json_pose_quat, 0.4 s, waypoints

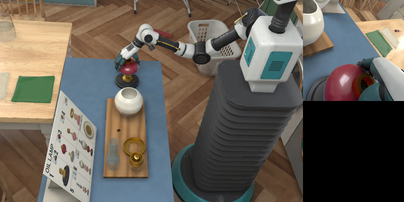R 589 -274 875, -1 0 -100, 90 43 -1, 96, tips 15 -14 122, 22 110 122, 4 109 123, -12 105 122, -28 104 103. Base. Camera 645 1137 2121, -10 -68 -73, -99 5 9
{"arm": {"position": [0.589, -0.274, 0.875], "rotation": [0.005, -0.533, -0.846, 0.003], "gripper": 0.096, "thumb": [0.015, -0.014, 0.122], "index": [0.022, 0.110, 0.122], "middle": [0.004, 0.109, 0.123], "ring": [-0.012, 0.105, 0.122], "little": [-0.028, 0.104, 0.103]}, "base": [0.000, 0.000, 0.000]}

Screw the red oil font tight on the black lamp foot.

{"arm": {"position": [0.594, -0.272, 0.875], "rotation": [0.002, -0.850, -0.526, 0.003], "gripper": 0.093, "thumb": [0.015, 0.004, 0.125], "index": [0.020, 0.095, 0.126], "middle": [0.004, 0.101, 0.124]}}
